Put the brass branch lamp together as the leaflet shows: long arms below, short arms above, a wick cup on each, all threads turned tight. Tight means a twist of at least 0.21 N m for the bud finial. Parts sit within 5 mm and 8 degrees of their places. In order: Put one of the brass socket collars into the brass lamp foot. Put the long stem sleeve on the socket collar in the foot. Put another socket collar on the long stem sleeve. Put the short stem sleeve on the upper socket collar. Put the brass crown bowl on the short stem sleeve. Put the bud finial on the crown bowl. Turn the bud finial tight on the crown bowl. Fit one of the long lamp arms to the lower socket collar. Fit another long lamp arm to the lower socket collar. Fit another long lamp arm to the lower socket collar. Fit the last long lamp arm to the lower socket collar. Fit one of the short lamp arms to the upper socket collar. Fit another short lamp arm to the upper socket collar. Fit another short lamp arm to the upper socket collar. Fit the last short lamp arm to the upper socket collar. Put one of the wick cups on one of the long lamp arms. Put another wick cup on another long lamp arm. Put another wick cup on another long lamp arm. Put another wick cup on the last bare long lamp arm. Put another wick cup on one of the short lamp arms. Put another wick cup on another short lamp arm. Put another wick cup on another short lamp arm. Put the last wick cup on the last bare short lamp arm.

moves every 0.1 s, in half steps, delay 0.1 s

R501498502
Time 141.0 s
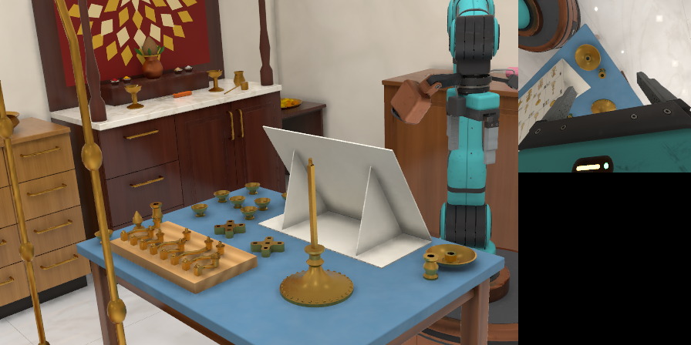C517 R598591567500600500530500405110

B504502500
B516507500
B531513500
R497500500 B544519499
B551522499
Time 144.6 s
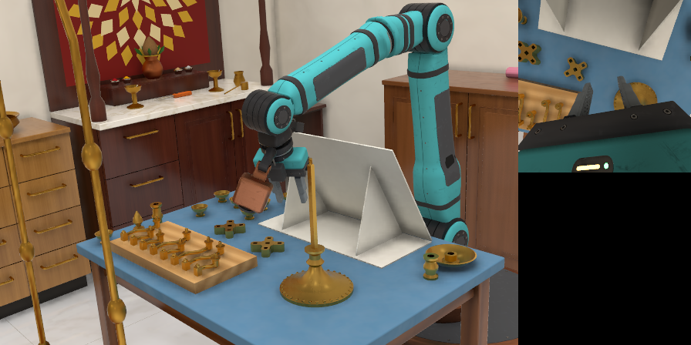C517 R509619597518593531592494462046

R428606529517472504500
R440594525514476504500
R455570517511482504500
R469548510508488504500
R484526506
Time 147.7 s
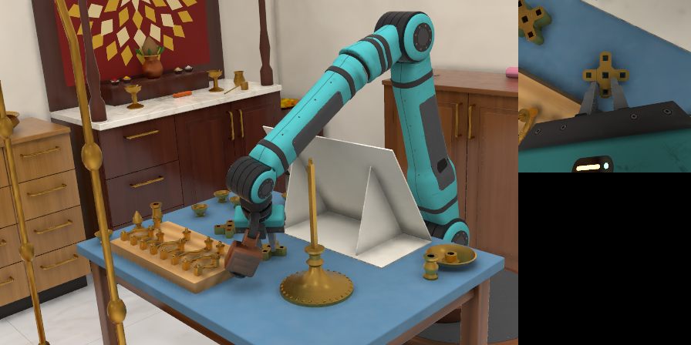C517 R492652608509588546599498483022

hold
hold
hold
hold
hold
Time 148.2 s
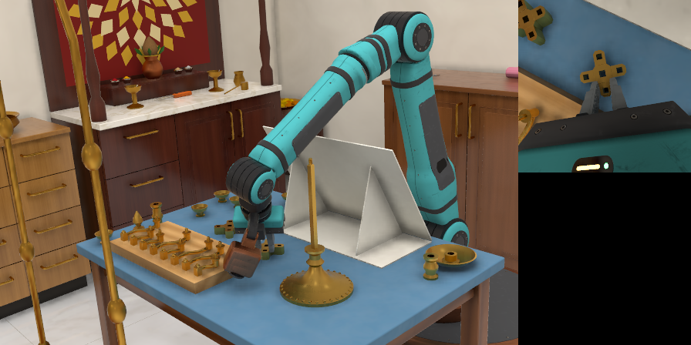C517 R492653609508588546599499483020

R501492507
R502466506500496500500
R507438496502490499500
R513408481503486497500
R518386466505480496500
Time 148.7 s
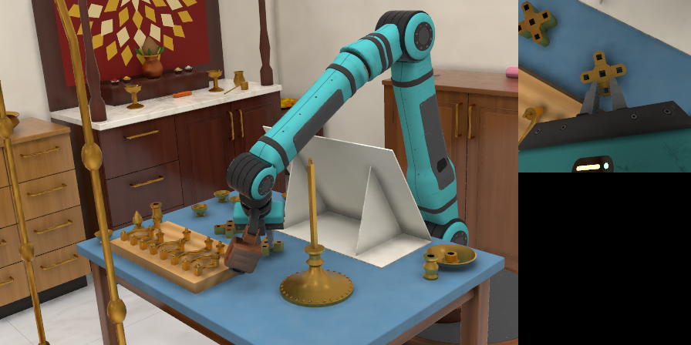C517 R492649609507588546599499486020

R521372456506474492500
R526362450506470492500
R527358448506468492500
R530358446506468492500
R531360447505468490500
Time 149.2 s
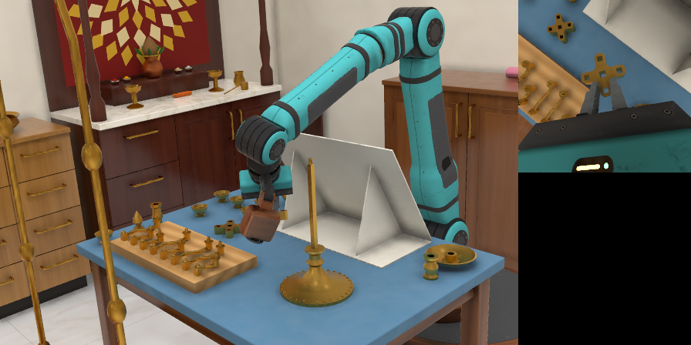C517 R496625600502586550600495504020

R536362443504466489500
R540364442502464490500
R553374439498462491500
R568386438494460492500
R585398439492458496500
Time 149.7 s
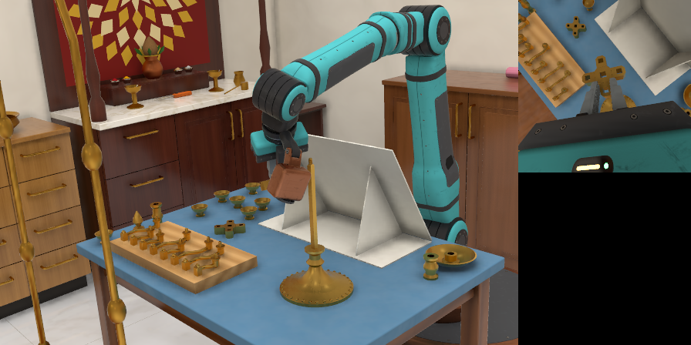C517 R503600589495586551596489527020

R596406440490456501500
R602412440491456508500
R601418443491456511500
R592428451492462512500
R580438459492468512500
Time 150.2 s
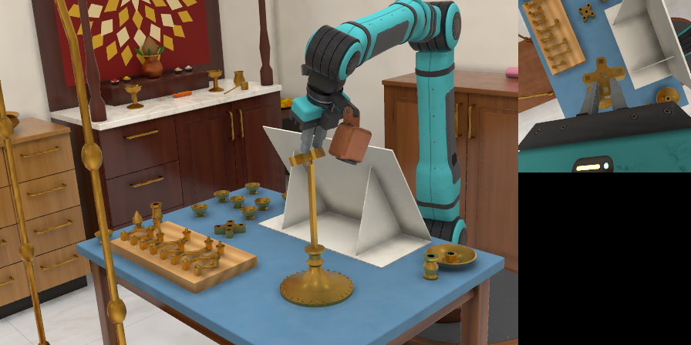C517 R521584577480588542584494554020

R561452470495476510500
R543466480495484507500
R525478489498490504500
hold
hold
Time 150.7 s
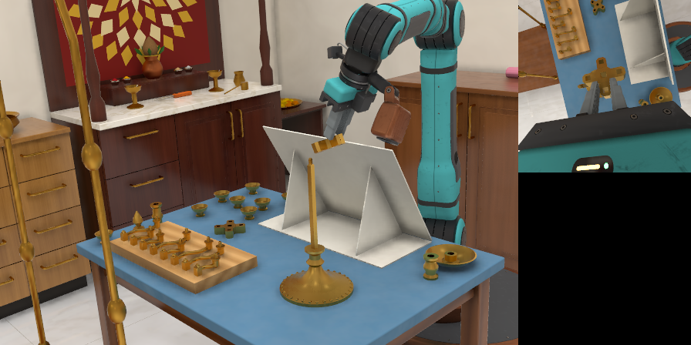C517 R531576571470588536576500565020

R503496500
hold
hold
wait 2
R507510502
R513526500
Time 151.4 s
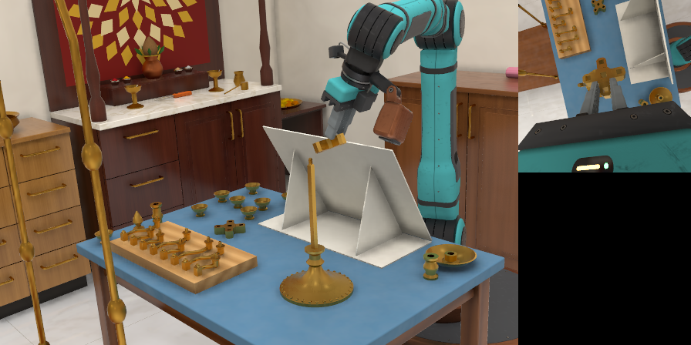C517 R531576571470588536576500565020

R523548496
R529566494
R535582492
R535594489
R538600486
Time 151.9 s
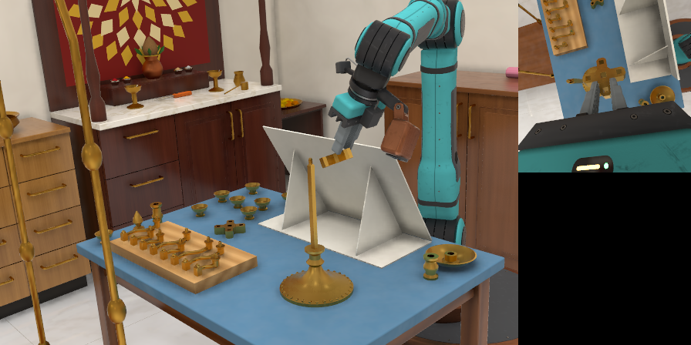C517 R534586570469588536576500565020

R538602483
R537602482500502500500
R536602480
R537602479
R537602479
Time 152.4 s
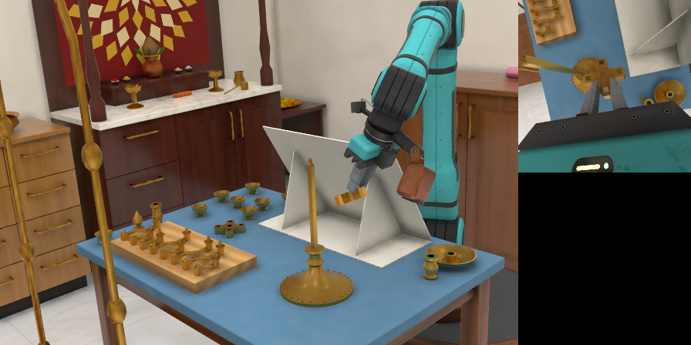C517 R541606566470588536576500565020

R539600481
R541600481
R543600482
R544596484
R540586485500498500500
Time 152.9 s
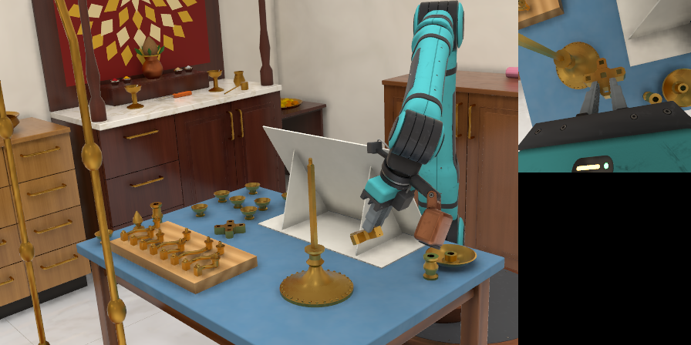C517 R548626562470588536576500565020

R532576489
R523564493
R514556498
R509546498
R507538496
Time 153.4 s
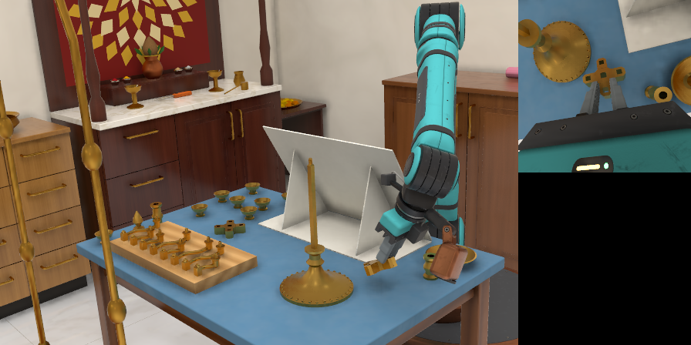C517 R554641559469588536576500565020

R510530494
R511524491
R511524491
R509526492
R508524494
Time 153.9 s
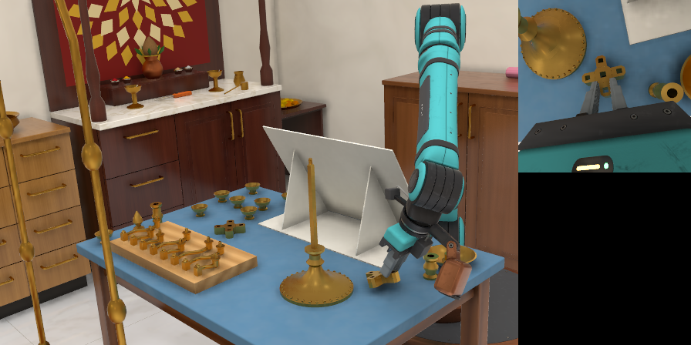C517 R555648558469588536576500565020

R507522496
hold
R501508502497500500516
hold
hold
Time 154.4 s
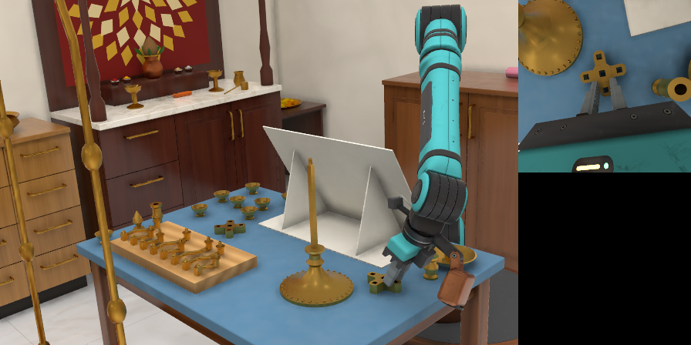C517 R556652557469588536576500565025

R501498502500500500500
hold
hold
hold
hold
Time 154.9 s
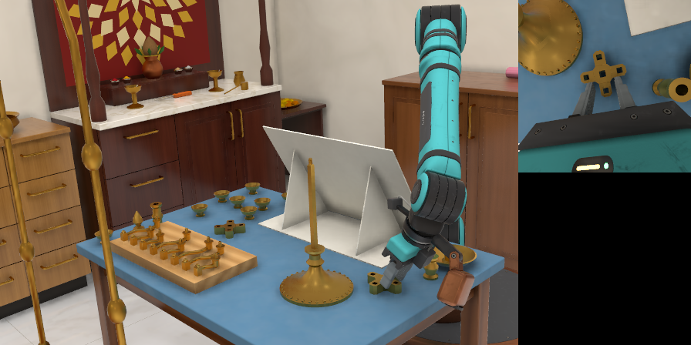C517 R556653557469588536576500565036

R506504498
R511510491
R514514488
R514514488
hold
R506504498
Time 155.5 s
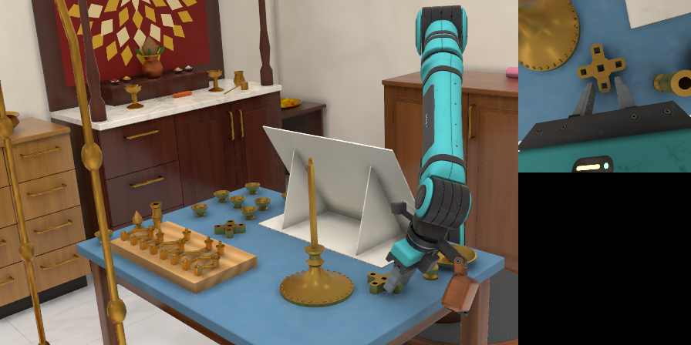C517 R558655555469588536576500565036

hold
R503500500500500500464
R501498502
hold
hold
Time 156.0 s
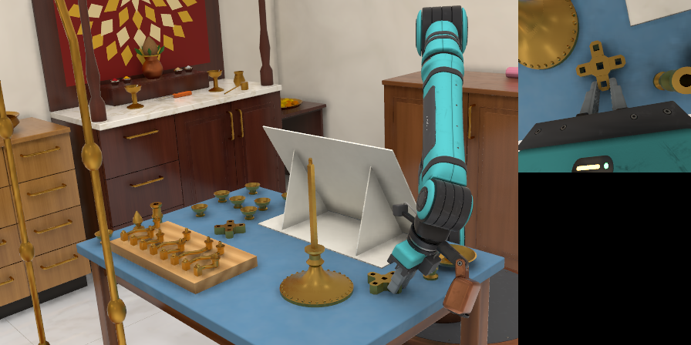C517 R558655555469588536576500565020

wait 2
R498472501
R495446504
R482416510
R470400517
R454382523
R444372529
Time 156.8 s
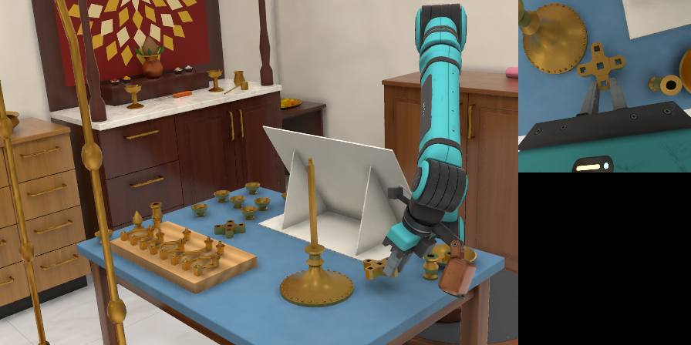C517 R555644556470589535576500565020

R441362532503500500500
R440358537
R445356541
R450354543
R455354543
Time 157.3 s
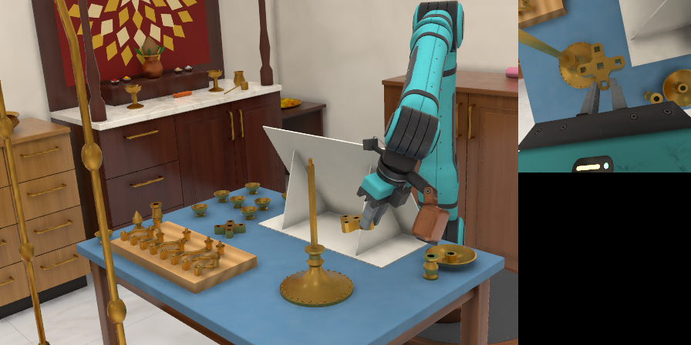C517 R544619562470589536576499565020

R458352543
R458352540
R456356537
R456368529500500503500
R458388522
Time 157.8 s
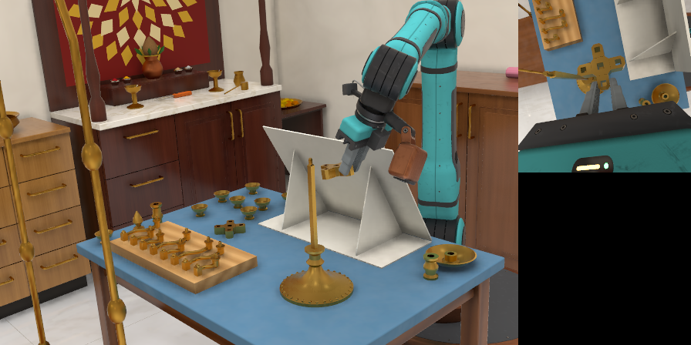C517 R536592569470588536576499565020

R468416514
R476440509
R485464504
hold
hold
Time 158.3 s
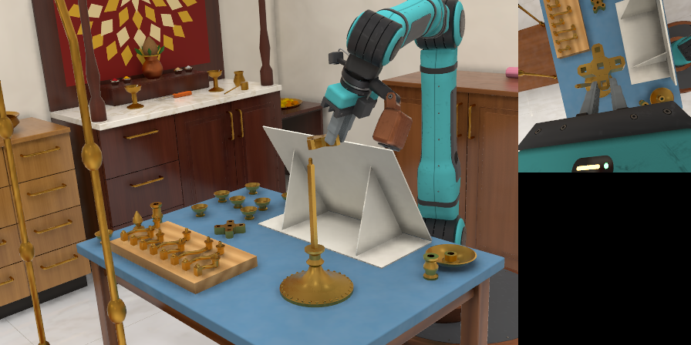C517 R530579571470588535576500565020

hold
hold
R503494503501500502500
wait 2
R485492479506500508500
R471490456512500514500
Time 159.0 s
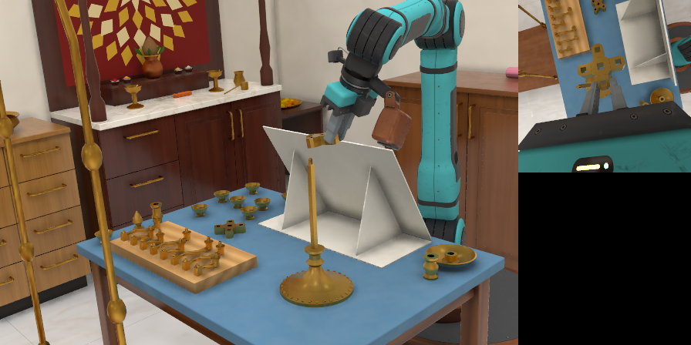C517 R530579571469588536576500565020

R463496432515500518500
R467504423518500519500
R476506437516500516500
R481504456515498511500
R489500475
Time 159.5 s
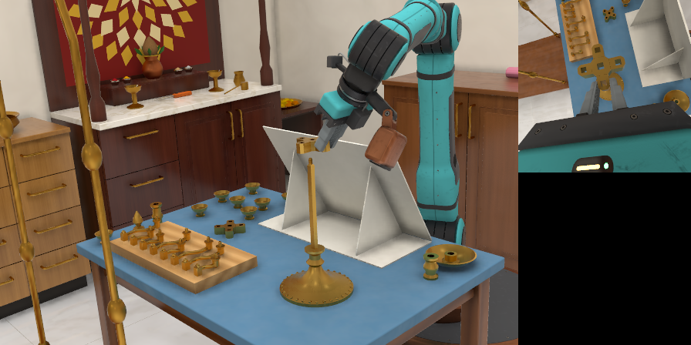C517 R524579559461581544576501565020

hold
hold
hold
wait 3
R500506503501500502500
R500518503503500503500
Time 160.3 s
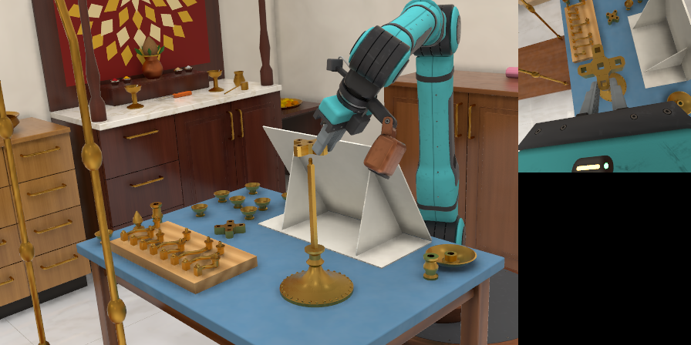C517 R523580557459579546575500566020

R500530503
R500534503
R503532503
R503526503
R503516503
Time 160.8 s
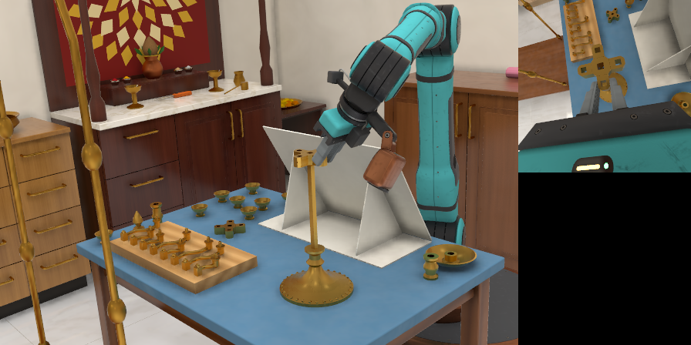C517 R523586557459578547575500566020

hold
hold
hold
hold
R503524503
R503552503
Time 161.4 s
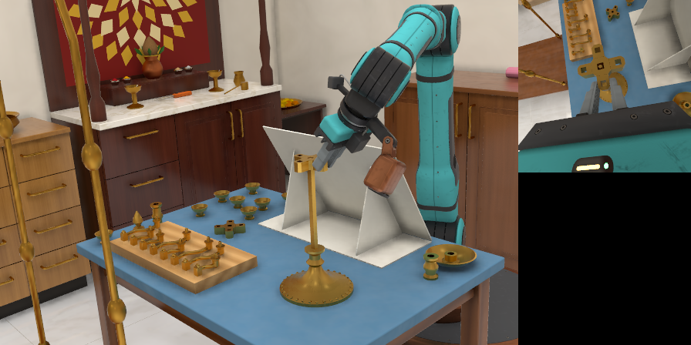C517 R523588557459578547575500566020

R503584503
R501600502
R503610503
R503614503
R503616503
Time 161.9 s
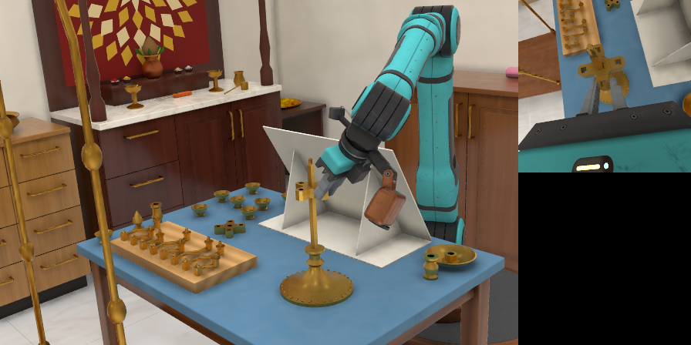C517 R523602557459578547575500566020

R503612503
R503602503
R503586503
R503564503
R503546503
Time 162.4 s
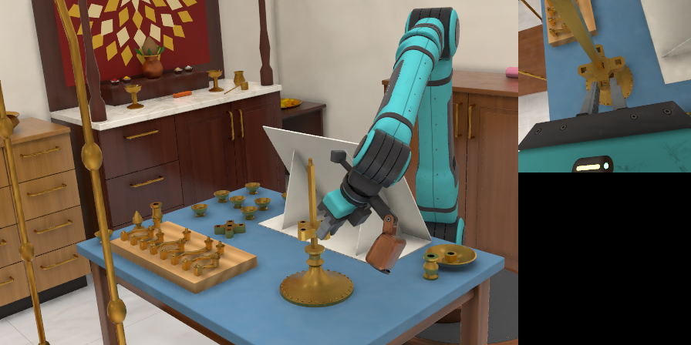C517 R523625557458578547575500566020

R501530502
R501520502
R501512502
hold
hold
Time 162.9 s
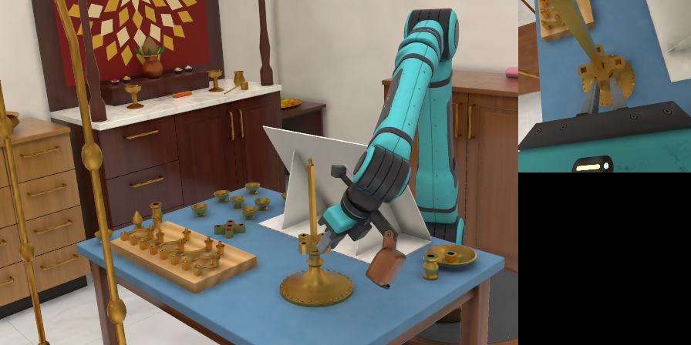C517 R523631557459578547575500566020

hold
R500496500500502500500
R499494498500506500500
R496494493500512500500
R493494485500518500500
R489494481498524501500
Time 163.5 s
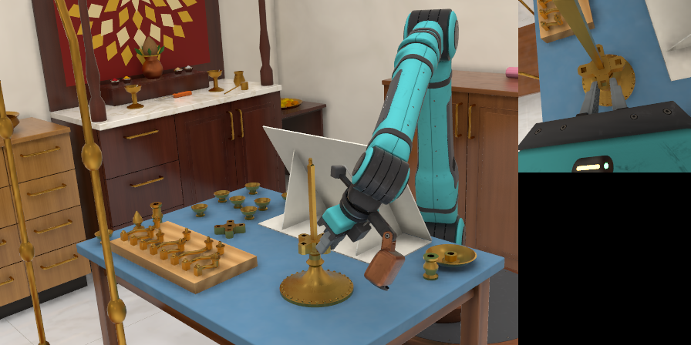C517 R522631557460578548577500564020

R484494472498528501500
R482496466498532501500
R480496464498534501500
R480496467498536501500
R480496470498534501500
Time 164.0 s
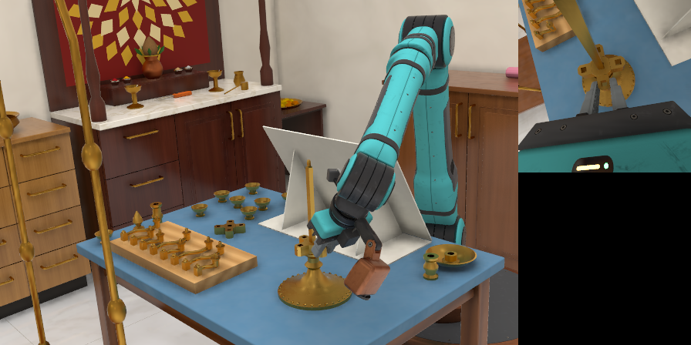C517 R520631552470578555588500547020

R482496473498532501500
R485496476498526501500
R489496483498520501500
R493494488498514501500
R495496494498502501500
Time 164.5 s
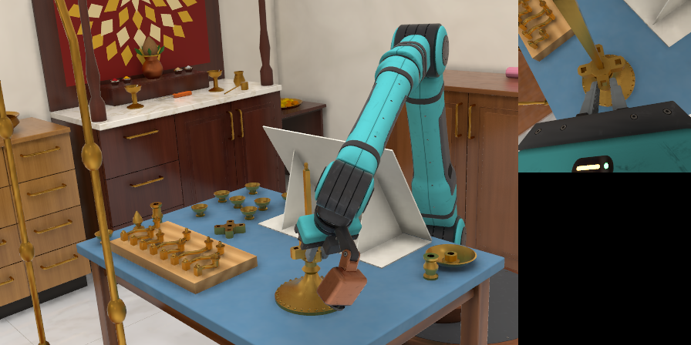C517 R517631547482578560596500529020

R499496498498494501500
R501496502498486501500
R503496503498482501500
R503494503
hold
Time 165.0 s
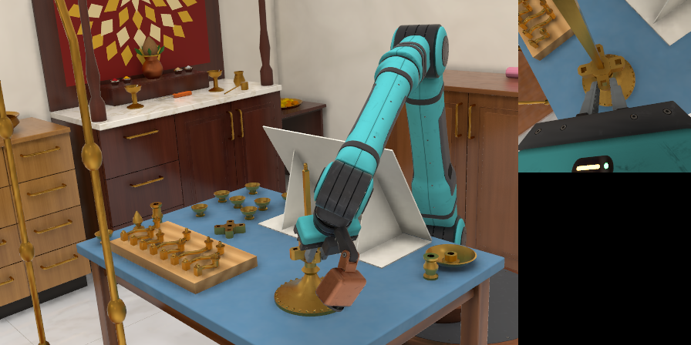C517 R517631547481578559595500531020

hold
R500496503501498502500
hold
hold
R503494503501494502500
R503494503500490500500
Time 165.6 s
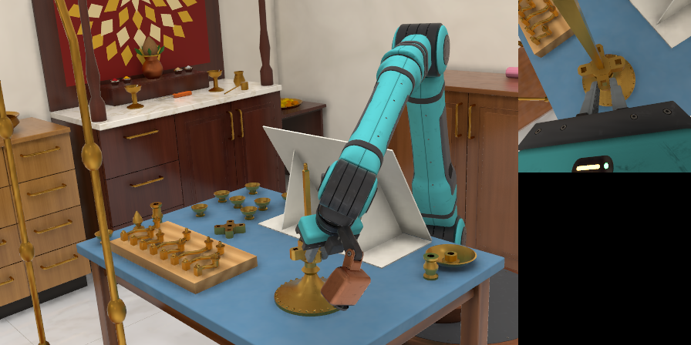C517 R517631547479578559594500534020

hold
hold
hold
hold
R500496503500498500510
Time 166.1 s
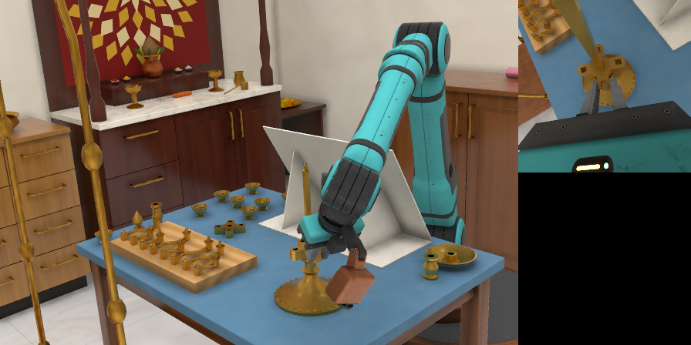C517 R517631547477578558593500537020

R500498503500498500509
R501498502
hold
hold
hold
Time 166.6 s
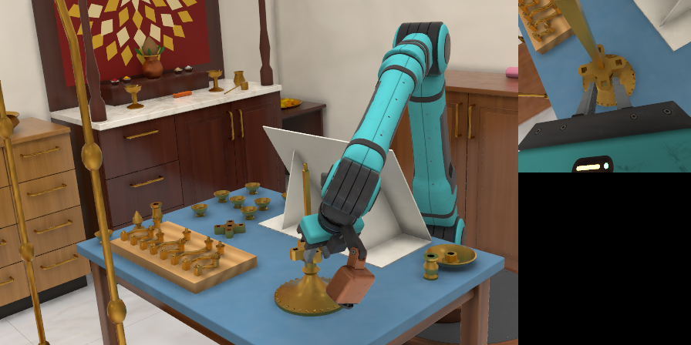C517 R517631547476578557592500538029

hold
R508476488
R511454473500502503500
R495434463501508504500
R469424466502516506527
R429424484502528509500
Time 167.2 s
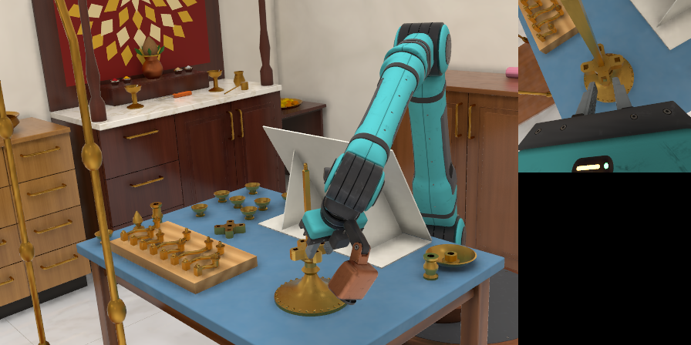C517 R518627544476578558593501538029

R399430507502538509500
R384444540501544507500
R379460568498548504500
R386480594494546502500
R393494609493544501500
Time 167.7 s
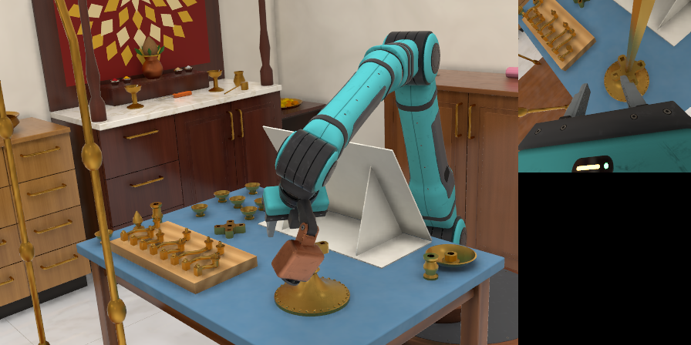C517 R503616544485577562598504519056

R401506618492540499500
R407514623490538501500
R413520626489536499500
R417524628487534500500
R418528629486534499500
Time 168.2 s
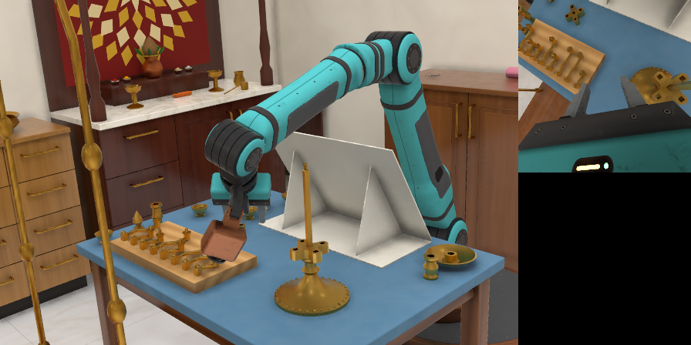C517 R482616566504581559599504488056

R421530630486532499500
R422530631487532500500
R422528631487530500500
R421528632488528502500
R419526631488528502500
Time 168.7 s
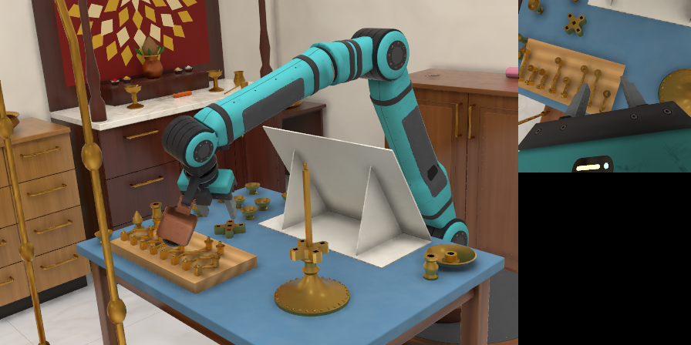C517 R467622591516585550594502466056

R417524631490526503500
R417522631491526502500
R415520629493524504500
R414518630494522502500
R414516630494520502500
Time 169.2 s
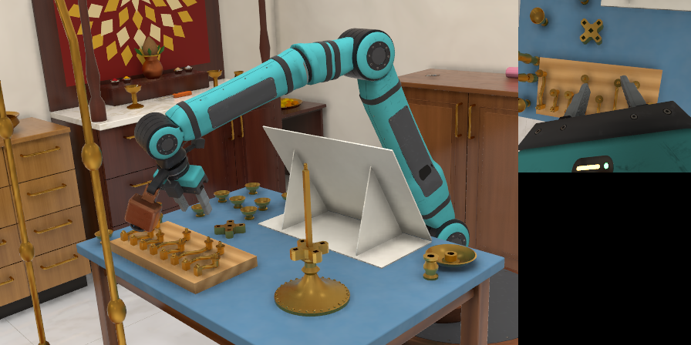C517 R451627615524589540587500450056

R414514630495518504500
R411514630495518504500
R410512629498516504500
R410510629500516503500
R411508624500514503500
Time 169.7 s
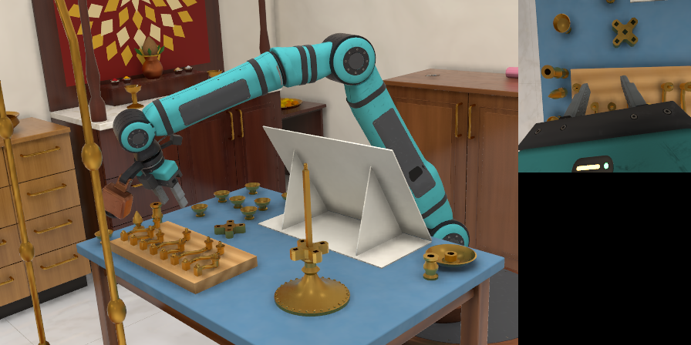C517 R435631639527590533579499439056

R420506612500512503500
R431504598501510502500
R447500574
R463500552
R479498531
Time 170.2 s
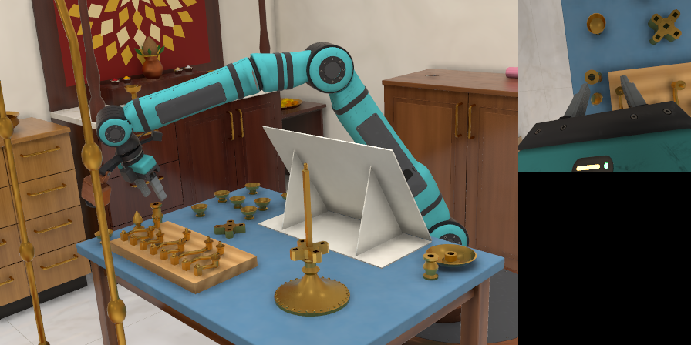C517 R420632660529591531574499433056

hold
hold
hold
hold
hold
hold
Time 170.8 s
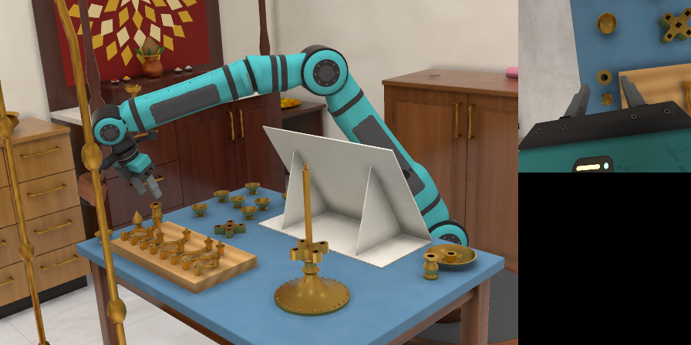C517 R417632664529590531574500432056

hold
hold
R503498497
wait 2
R505516503
R511536509
R514550514
R516550516
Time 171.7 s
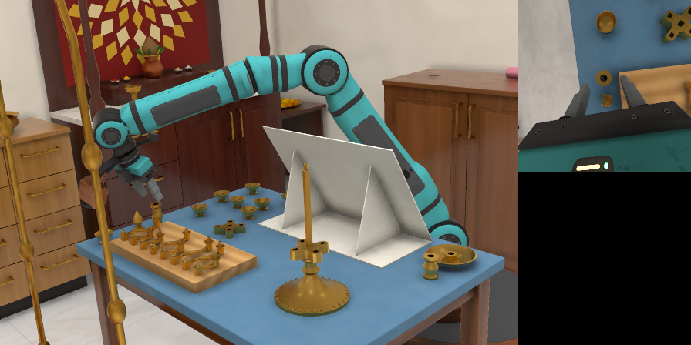C517 R417635665529590531574500432056

R513540512
R511528509
hold
R505506503
hold
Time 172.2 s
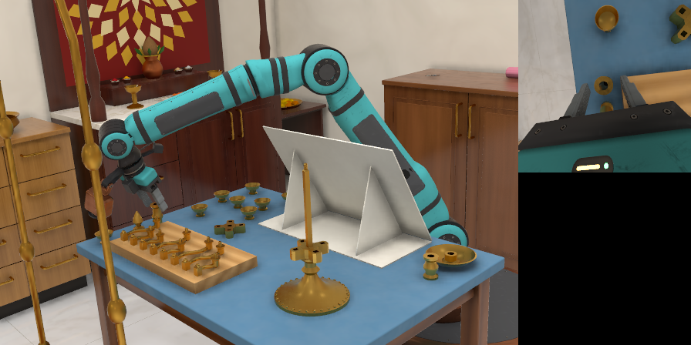C517 R419642667529590531574500432056

hold
hold
R502496499500500500460
R502496499500500500460
R502496499500500500460
R502498499500500500471
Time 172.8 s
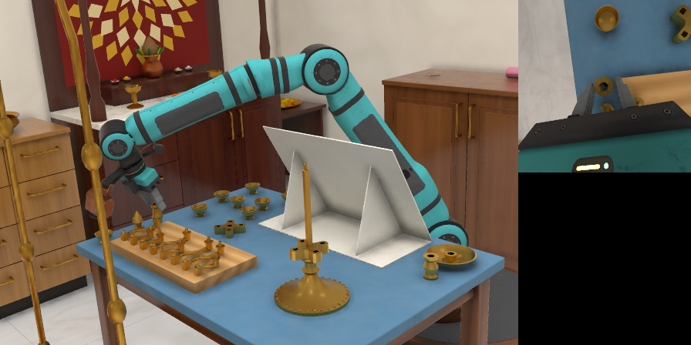C517 R419642667529590531574500432029

hold
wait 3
R504472499498502501500
R507444499498506501500
R517412499498516501500
R527392498497526500500
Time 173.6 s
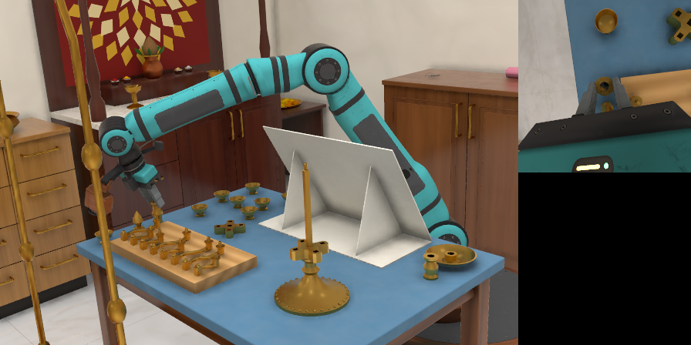C517 R420639667529591530573500431029

R540380492497538500500
R551374483496544498500
R564372467496550498500
R574376451496552498500
R583386430496552498500
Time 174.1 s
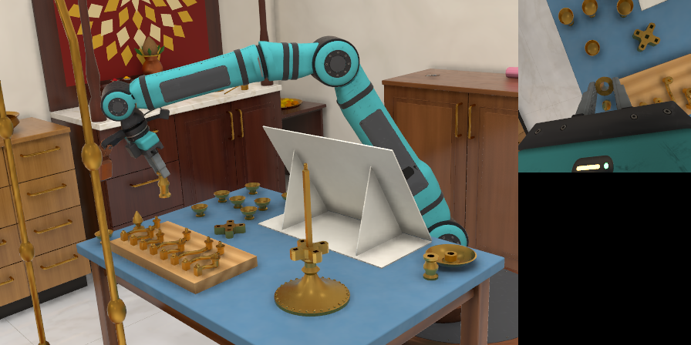C517 R428617664536591520553498415029

R588394415496552498500
R592404404496550498500
R594412397496550498500
R596418393496548498500
R596424390496546501500
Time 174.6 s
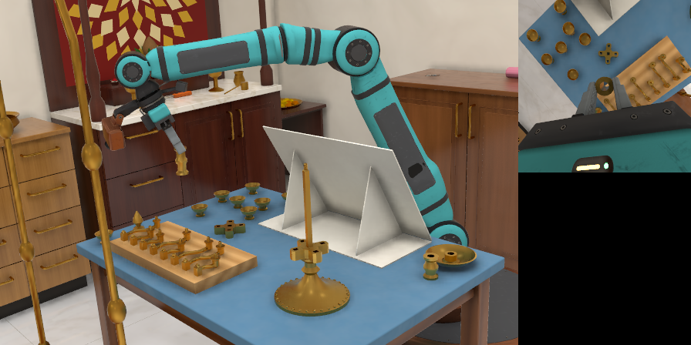C517 R444598648540591505522495403029

R596428385496546501500
R595432383496544501500
R595436380496544501500
R594438382496542501500
R595440380496542501500
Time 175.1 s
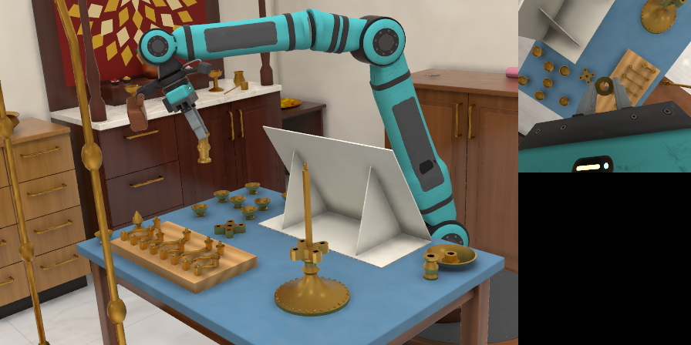C517 R461586626539592491493493400029

R595442380497542500500
R594446379497542500500
R594450379497542500500
R596452378497544500500
R596454378499544498500
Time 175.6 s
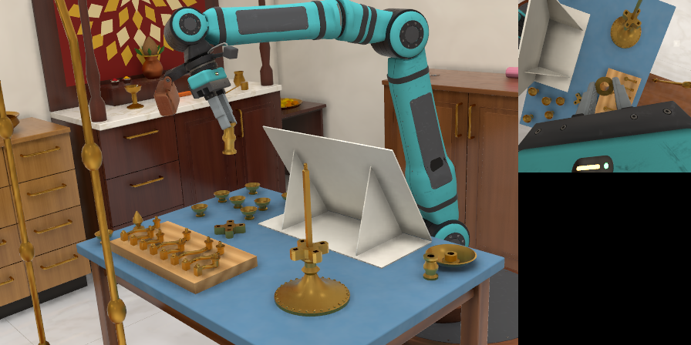C517 R478576604534592480467492406029

R596458375499544498500
R594462376500542497500
R594466373502542496500
R594472373502542496500
R594478373502542493500
